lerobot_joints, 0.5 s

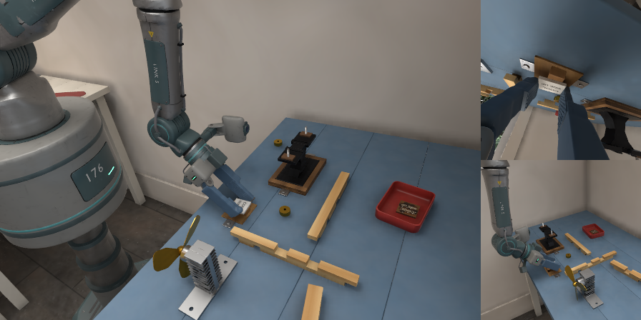R joints -9 59 131 18 -55 4, 542 19 830, 70 -15 -70, 20 98 -1, 39. Torso joints 278. Base. Camera 733 -509 1340, -28 77 -58, 96 25 -12
{"j1.pos": -9.3, "j2.pos": 58.7, "j3.pos": 131.3, "j4.pos": 18.3, "j5.pos": -55.0, "j6.pos": 4.0, "grip.pos": 43, "t1.pos": 277.7, "forward.pos": 0.0, "left.pos": 0.0, "turn_left.pos": 0.0}

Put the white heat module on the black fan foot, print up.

{"j1.pos": -8.4, "j2.pos": 54.7, "j3.pos": 133.2, "j4.pos": 15.1, "j5.pos": -53.1, "j6.pos": 4.6, "grip.pos": 37, "t1.pos": 277.7, "forward.pos": 0.1, "left.pos": 0.0, "turn_left.pos": 0.0}
